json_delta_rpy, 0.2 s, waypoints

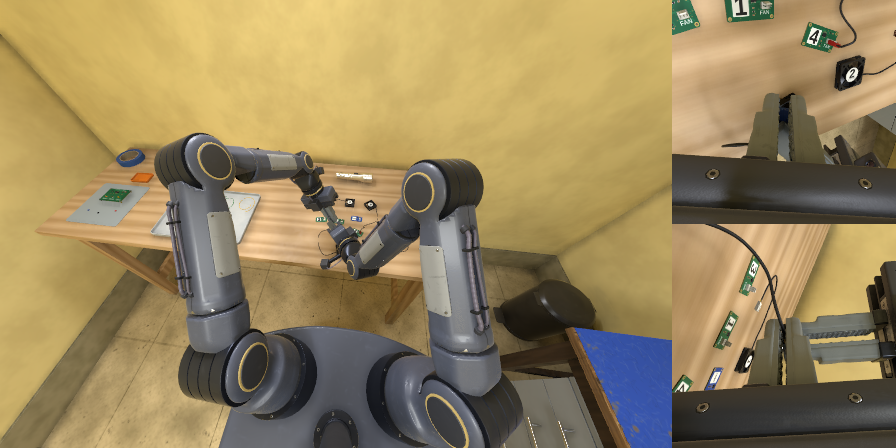R 502 85 83, 79 50 -35, 10 45 88, 3. L 529 86 90, -12 -45 -88, -14 -87 47, 7. Camera 47 10 708, 59 8 -80, 13 -99 0

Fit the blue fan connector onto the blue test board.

{"right": {"position": {"x": -0.1, "y": -0.1, "z": 0.0}, "rotation": {"roll": 0.1, "pitch": -0.1, "yaw": 0.0}, "grip": 0.00}, "left": {"position": {"x": 0.0, "y": 0.4, "z": 0.2}, "rotation": {"roll": 0.0, "pitch": -0.1, "yaw": -0.1}, "grip": 0.18}}
